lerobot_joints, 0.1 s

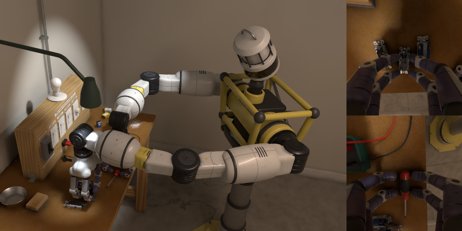R joints 89 16 -87 80 -92 92 97, 761 -50 900, 1 0 -100, -84 54 0, 40, tips 29 -33 210, 29 33 211, -29 33 211, -29 -33 211. L joints 88 1 -76 35 -103 98 -86, 937 109 934, -1 2 -100, -49 -87 -1, 27, tips 30 26 234, 29 -27 235, -29 -26 235, -29 25 234. Torso joints 614. Camera 935 1361 2171, -26 -81 -53, -96 26 8
{"right_j1.pos": 88.6, "right_j2.pos": 15.6, "right_j3.pos": -87.3, "right_j4.pos": 79.9, "right_j5.pos": -92.0, "right_j6.pos": 91.9, "right_j7.pos": 97.0, "right_grip.pos": 20, "right_thumb_x.pos": 29.5, "right_thumb_y.pos": -32.9, "right_thumb_z.pos": 210.4, "right_index_x.pos": 29.5, "right_index_y.pos": 33.0, "right_index_z.pos": 210.6, "right_middle_x.pos": -29.5, "right_middle_y.pos": 33.0, "right_middle_z.pos": 210.6, "right_ring_x.pos": -29.5, "right_ring_y.pos": -33.1, "right_ring_z.pos": 210.6, "left_j1.pos": 88.3, "left_j2.pos": 1.0, "left_j3.pos": -76.2, "left_j4.pos": 35.1, "left_j5.pos": -102.9, "left_j6.pos": 97.9, "left_j7.pos": -86.1, "left_grip.pos": 13, "left_thumb_x.pos": 29.6, "left_thumb_y.pos": 25.7, "left_thumb_z.pos": 234.3, "left_index_x.pos": 29.5, "left_index_y.pos": -26.5, "left_index_z.pos": 234.9, "left_middle_x.pos": -29.5, "left_middle_y.pos": -25.8, "left_middle_z.pos": 234.6, "left_ring_x.pos": -29.5, "left_ring_y.pos": 25.3, "left_ring_z.pos": 234.4, "t1.pos": 613.9}

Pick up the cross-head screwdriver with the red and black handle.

{"right_j1.pos": 88.6, "right_j2.pos": 15.7, "right_j3.pos": -87.3, "right_j4.pos": 79.8, "right_j5.pos": -91.9, "right_j6.pos": 91.9, "right_j7.pos": 96.9, "right_grip.pos": 20, "right_thumb_x.pos": 29.5, "right_thumb_y.pos": -32.9, "right_thumb_z.pos": 210.3, "right_index_x.pos": 29.5, "right_index_y.pos": 33.3, "right_index_z.pos": 210.7, "right_middle_x.pos": -29.5, "right_middle_y.pos": 33.3, "right_middle_z.pos": 210.7, "right_ring_x.pos": -29.5, "right_ring_y.pos": -33.3, "right_ring_z.pos": 210.7, "left_j1.pos": 86.9, "left_j2.pos": 6.1, "left_j3.pos": -75.4, "left_j4.pos": 45.2, "left_j5.pos": -103.1, "left_j6.pos": 95.6, "left_j7.pos": -81.8, "left_grip.pos": 13, "left_thumb_x.pos": 29.6, "left_thumb_y.pos": 26.1, "left_thumb_z.pos": 234.7, "left_index_x.pos": 29.5, "left_index_y.pos": -26.9, "left_index_z.pos": 234.9, "left_middle_x.pos": -29.5, "left_middle_y.pos": -25.9, "left_middle_z.pos": 234.5, "left_ring_x.pos": -29.5, "left_ring_y.pos": 25.4, "left_ring_z.pos": 234.1, "t1.pos": 613.9}
